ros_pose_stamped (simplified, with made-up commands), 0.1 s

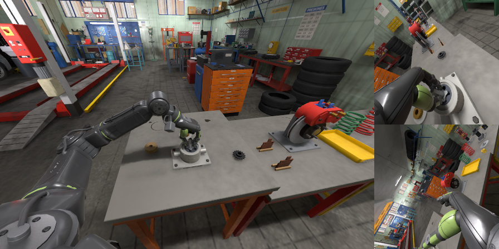R 324 -368 320, 44 89 7, 89 -42 -19, 96, tips 15 -12 123, 21 106 124, 4 106 125, -13 107 122, -28 104 102. L 460 174 90, 2 -1 -100, -62 78 -2, 10, tips 15 -32 124, 24 -56 125, 5 -57 125, -10 -43 56, -22 -42 51. Base. Head 23 36. Camera 101 34 465, 74 32 -59, 40 -92 0
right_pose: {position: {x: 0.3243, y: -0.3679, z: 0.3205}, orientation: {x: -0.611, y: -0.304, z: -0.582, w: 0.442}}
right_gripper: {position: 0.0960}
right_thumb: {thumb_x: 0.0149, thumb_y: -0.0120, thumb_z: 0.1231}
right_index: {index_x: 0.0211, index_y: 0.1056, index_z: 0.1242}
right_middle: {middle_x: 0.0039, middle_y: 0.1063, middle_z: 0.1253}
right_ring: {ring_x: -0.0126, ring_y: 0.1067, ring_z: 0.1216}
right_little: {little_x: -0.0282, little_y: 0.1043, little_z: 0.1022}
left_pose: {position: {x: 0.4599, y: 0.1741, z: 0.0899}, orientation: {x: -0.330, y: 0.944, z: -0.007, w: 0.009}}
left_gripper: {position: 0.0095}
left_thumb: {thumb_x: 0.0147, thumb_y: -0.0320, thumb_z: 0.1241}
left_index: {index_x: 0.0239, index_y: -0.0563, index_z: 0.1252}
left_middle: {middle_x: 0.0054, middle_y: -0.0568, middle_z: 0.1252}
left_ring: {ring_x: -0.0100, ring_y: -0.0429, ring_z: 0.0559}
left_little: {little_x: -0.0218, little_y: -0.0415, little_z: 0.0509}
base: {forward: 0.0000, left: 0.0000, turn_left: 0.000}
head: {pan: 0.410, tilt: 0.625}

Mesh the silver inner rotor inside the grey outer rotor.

right_pose: {position: {x: 0.3244, y: -0.3679, z: 0.3204}, orientation: {x: -0.611, y: -0.304, z: -0.582, w: 0.442}}
left_pose: {position: {x: 0.4592, y: 0.1743, z: 0.0847}, orientation: {x: -0.329, y: 0.944, z: -0.007, w: 0.010}}
left_gripper: {position: 0.0000}
left_thumb: {thumb_x: 0.0150, thumb_y: -0.0469, thumb_z: 0.1192}
left_index: {index_x: 0.0226, index_y: -0.0502, index_z: 0.1231}
left_middle: {middle_x: 0.0057, middle_y: -0.0482, middle_z: 0.1214}
left_ring: {ring_x: -0.0100, ring_y: -0.0425, ring_z: 0.0559}
left_little: {little_x: -0.0214, little_y: -0.0413, little_z: 0.0511}
base: {forward: 0.0001, left: -0.0001, turn_left: 0.000}
